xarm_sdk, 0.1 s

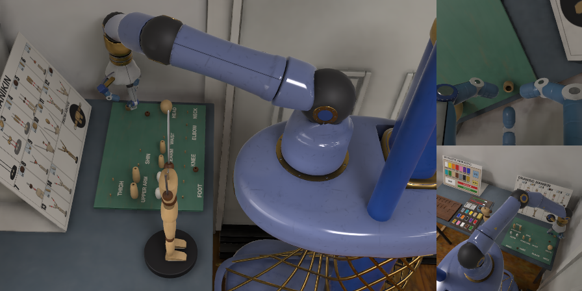R 514 -339 47, -1 0 -100, 52 -85 0, 33, tips 0 -25 133, 21 12 132, -21 12 133. Base. Camera 315 808 1160, -4 -66 -75, -100 1 5
arm.set_servo_cartesian([514.2, -339.4, 46.5, -179.8, 0.5, 31.3])
arm.set_gripper_position(196)
arm.move_thumb(0.0, -24.5, 132.7)
arm.move_index(21.4, 11.9, 132.3)
arm.move_middle(-21.1, 11.9, 132.8)
base.move(0.0, 0.0, 0.0)

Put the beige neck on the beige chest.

arm.set_servo_cartesian([514.2, -344.0, 34.3, -180.4, 0.3, 31.3])
arm.set_gripper_position(197)
arm.move_thumb(0.0, -24.3, 133.3)
arm.move_index(21.7, 11.8, 133.0)
arm.move_middle(-21.3, 12.0, 132.9)
